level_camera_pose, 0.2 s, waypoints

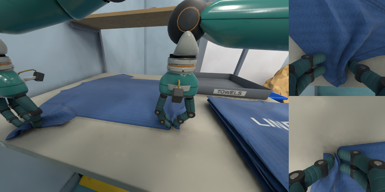R 81 191 223, 0 100 0, -97 0 26, 3, tips 0 -10 143, 12 10 145, -12 9 144. L -337 190 221, 0 100 0, 97 0 -25, 36, tips 0 27 145, 12 -26 146, -12 -26 146. Base. Head 14 26. Camera 207, 0 43 90, 100 0 0
R520548306500600500403500526003t500500500i500500500m500500500 L416547305500600500597500475036t500500500i500500500m500500500 B500500500 E500500

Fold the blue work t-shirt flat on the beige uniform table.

R520548306500600500403500526000t500510496i500493497m500493497 L416548305500600500597500475012t500486496i500511498m500511498 E499500
